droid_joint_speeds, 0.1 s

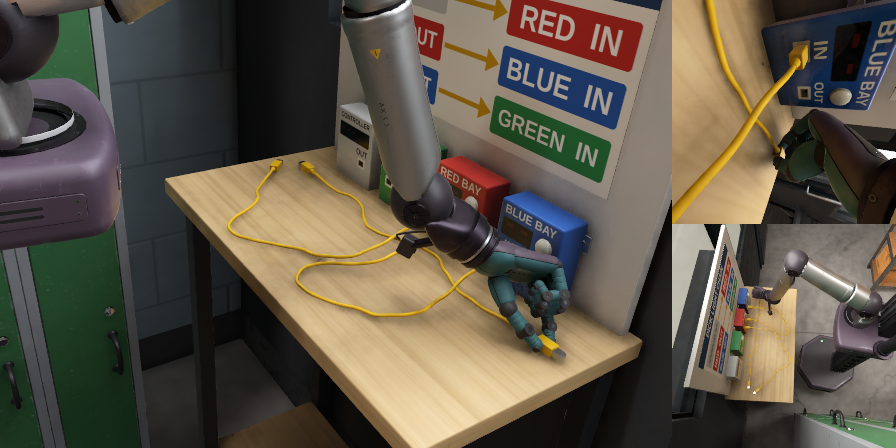R joints 8 70 -3 92 32 -37 -67, 626 -191 895, 10 -69 -72, 99 15 0, 3, tips 15 32 124, 16 57 125, 6 44 70, -10 40 62, -21 40 56. Torso joints 852. Base. Camera 90 -689 1413, 38 79 -48, 91 -41 5

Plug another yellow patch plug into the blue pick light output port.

[0.24, -0.15, 0.12, 0.27, -0.77, -0.10, 0.20, 1.00, 0.000, 0.000, 0.000, 0.000, 0.000, 0.000, 0.000, 0.001, -0.019, 0.001, 0.000, -0.017, 0.000, 0.000, 0.000, 0.000, 0.000, 0.000, 0.00]
